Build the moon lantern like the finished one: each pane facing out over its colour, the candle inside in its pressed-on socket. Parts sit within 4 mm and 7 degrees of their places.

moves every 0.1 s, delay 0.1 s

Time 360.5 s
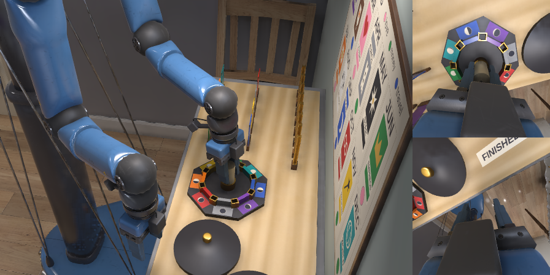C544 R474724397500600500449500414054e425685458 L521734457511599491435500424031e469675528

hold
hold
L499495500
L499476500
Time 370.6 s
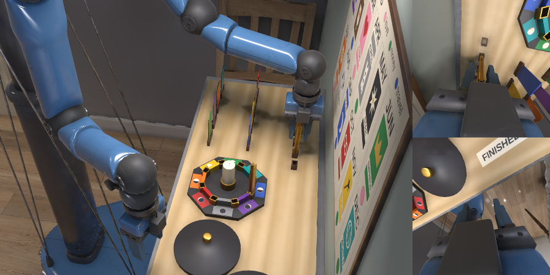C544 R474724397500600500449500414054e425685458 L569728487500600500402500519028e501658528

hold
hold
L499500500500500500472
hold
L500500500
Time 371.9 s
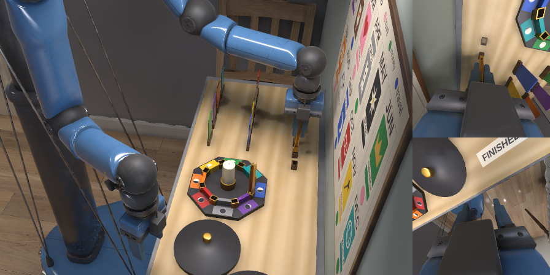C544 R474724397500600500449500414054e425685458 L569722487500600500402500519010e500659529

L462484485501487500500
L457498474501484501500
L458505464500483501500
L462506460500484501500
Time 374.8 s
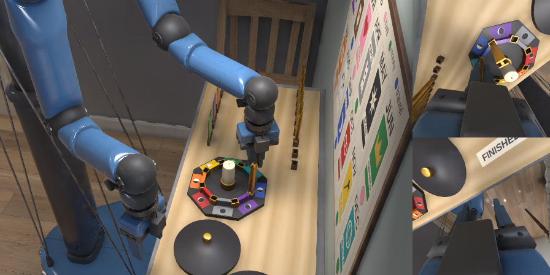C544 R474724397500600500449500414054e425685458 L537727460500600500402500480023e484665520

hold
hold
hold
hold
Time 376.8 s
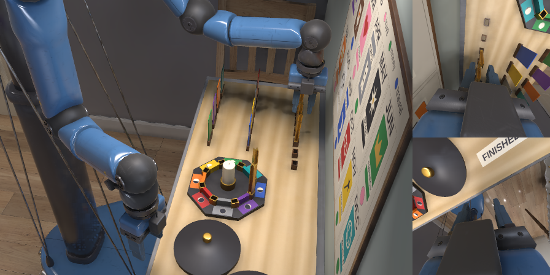C544 R474723397500600500449500414054e425685458 L572714498499600500402499519028e501661534

hold
hold
L499514500
L499529500499500500500
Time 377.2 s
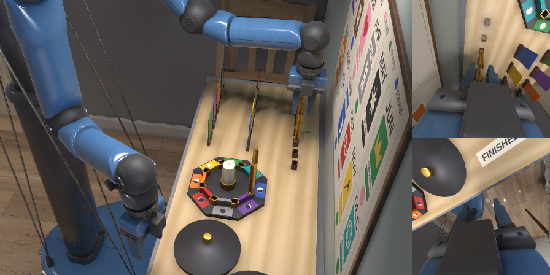C544 R474724397500600500449500414054e425685458 L571715498500600500402500519028e500662534

L499533501
L500528500
L500519500
L500510500500500499472
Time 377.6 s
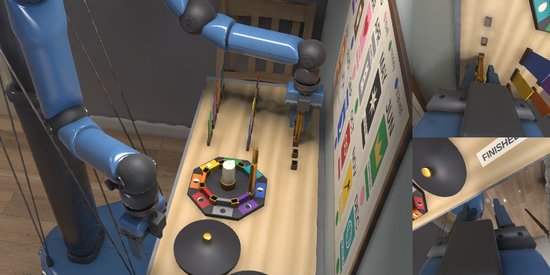C544 R474724397500600500449500414054e425685458 L571728498499600500402500519028e500662534

hold
hold
hold
L500500500
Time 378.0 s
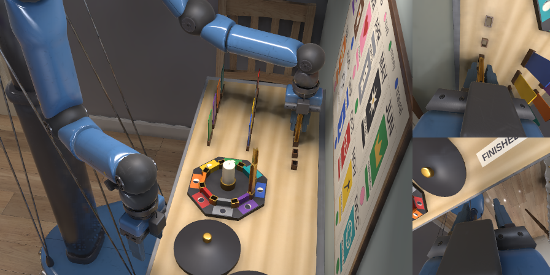C544 R474724397500600500449500414054e425685458 L571730498500600500402500519010e500662534

hold
L500497500
L499481499
L497463498
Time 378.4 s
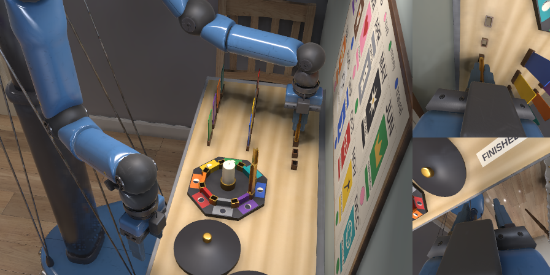C544 R474724397500600500449500414054e425685458 L571728498500600500402500519010e500662534

L488453492
L477452485500502501500
L466463478500508501500
L458476472500514500500
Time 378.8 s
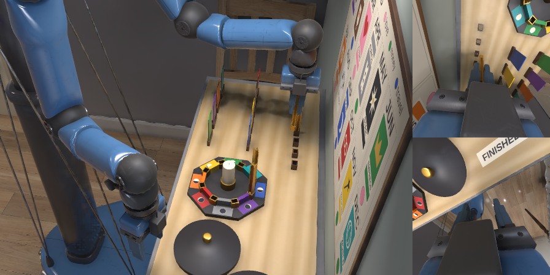C544 R474723397500600500449500414054e425685458 L565709494501600499402501522010e497664534

L455487469500521500500
L456491468499525499500
L459493467498526497500
L461495466498526497500
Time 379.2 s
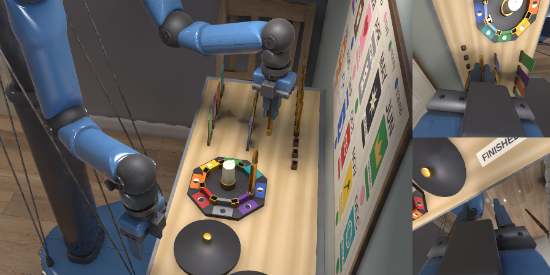C544 R474724397500600500449500414054e425685458 L545703480502600498414503552010e487669530

L463496464499527498500
L464497461500527499500
L469498458502526501500
L475501456504526503500
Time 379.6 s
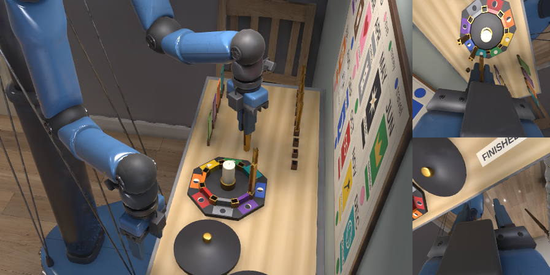C544 R474723397500600500449500414054e425685458 L529702464504600496442505581010e479670525

L485507453503525503500
L493515453502522502500
L499528464500515501500
L501538479499509500500
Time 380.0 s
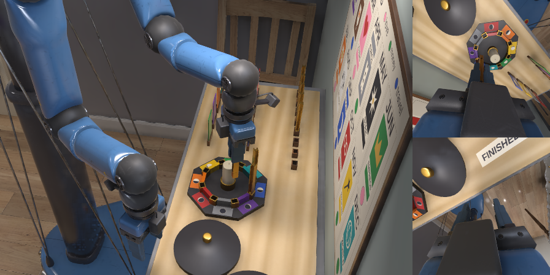C544 R474724397500600500449500414054e425685458 L523707444500600501474499597010e480661511

L501535492499504499500
L501525499499501499500
L501513501
hold
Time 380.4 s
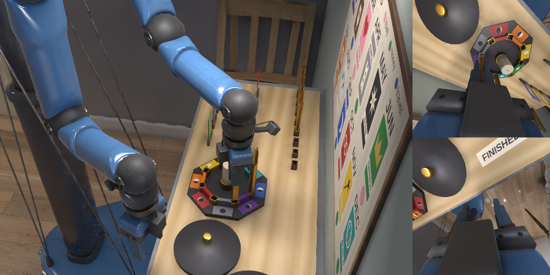C544 R474724397500600500449500414054e425685458 L524720440500600500480500598010e481658507

hold
L500500500
hold
hold
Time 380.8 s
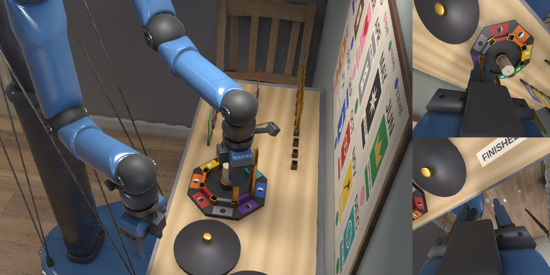C544 R474724397500600500449500414054e425685458 L524721440500600500480500598010e481658508

hold
L500500501
L500501501
L500503500
L500504500
L500505500
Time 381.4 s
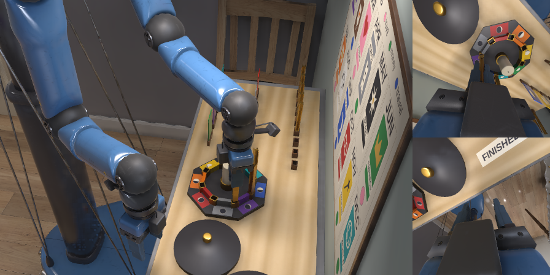C544 R474724397500600500449500414054e425685458 L524722440500600500480500598010e481658508

L500505500
L500506500
L500509501
L500508500
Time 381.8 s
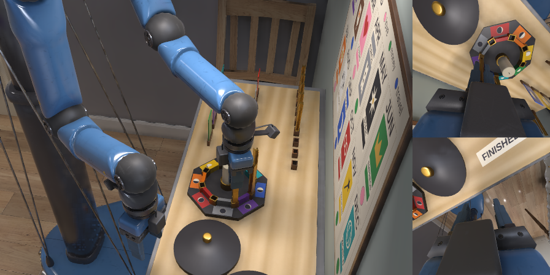C544 R474723397500600500449500414054e425685458 L523724440500600500480500598010e481658508

L500505500
L500504500
L500504500500500500518
hold
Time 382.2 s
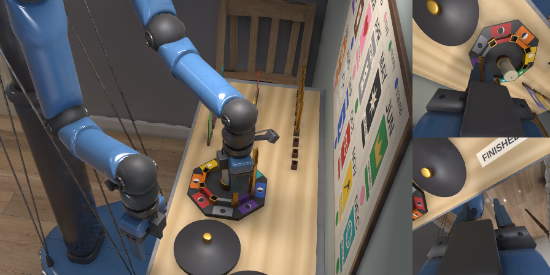C544 R474724397500600500449500414054e425685458 L524726440500600500480500598010e481658507

hold
hold
hold
hold
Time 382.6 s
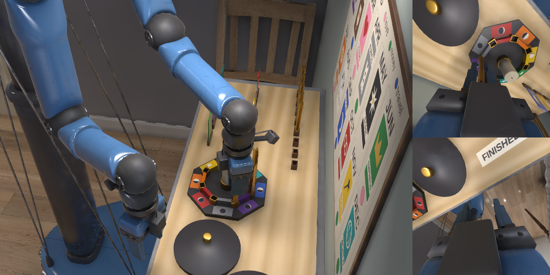C544 R474724397500600500449500414054e425685458 L524727440500600500480500598028e481658507

hold
hold
hold
L500478500
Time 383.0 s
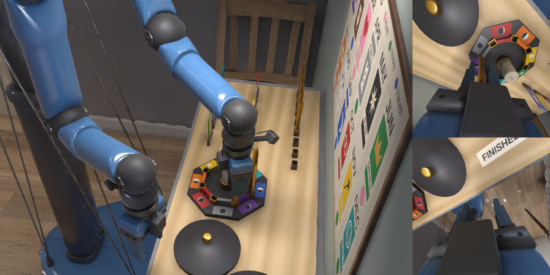C544 R474723397500600500449500414054e425685458 L524727440500600500480500598028e481658507

L502457501
L510449507500497500500
L520452515500494500500
L532467526500487500500
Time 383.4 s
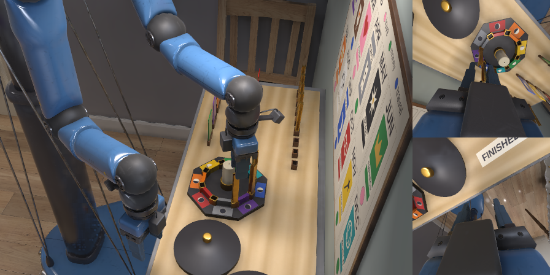C544 R474724397500600500449500414054e425685458 L527710442500600500477500597028e482658508

L541485537500479500500
L541496544500474501500
L537500545500472500500
L534503547501472500500
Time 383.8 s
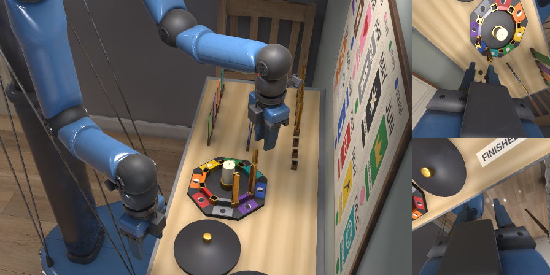C544 R474724397500600500449500414054e425685458 L545703461500600499442500582028e490660517

L531504548501472500500
L529504548500472500500
L528506549500472500500
L529506550500472500500
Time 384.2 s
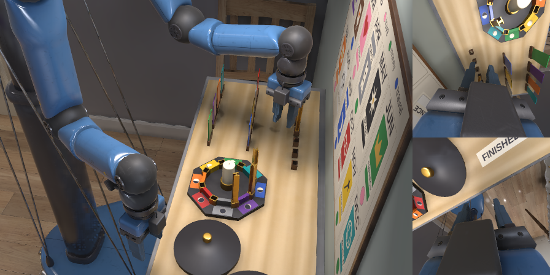C544 R474724397500600500449500414054e425685458 L559706482499600499413500550028e495663528

L528507551501474500500
L527508551501480500500
L525510548500487499500
L518514535500494499500
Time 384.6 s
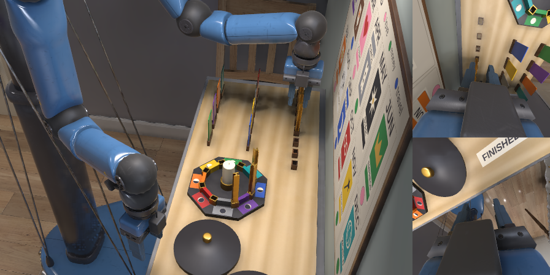C544 R474724397500600500449500414054e425685458 L570709502499600500403500522028e498664535

L510517520501498500500
L504511508
hold
hold
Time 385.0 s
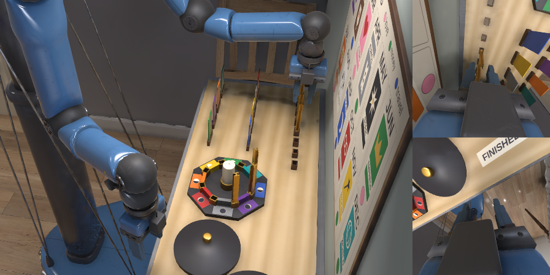C544 R474723397500600500449500414054e425685458 L574714510499600500402499519028e500664540

hold
L500515499
L500530499
L500533500
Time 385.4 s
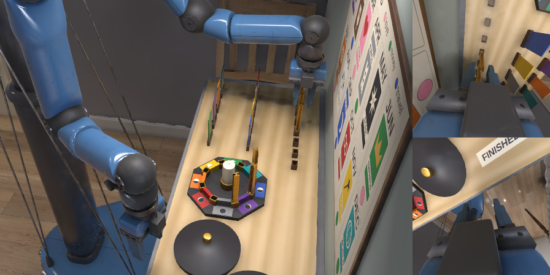C544 R474723397500600500449500414054e425685458 L573721509499600500402499519028e500664540

L500528500499500499500
L500519500
L499510500500500499472
L500503500
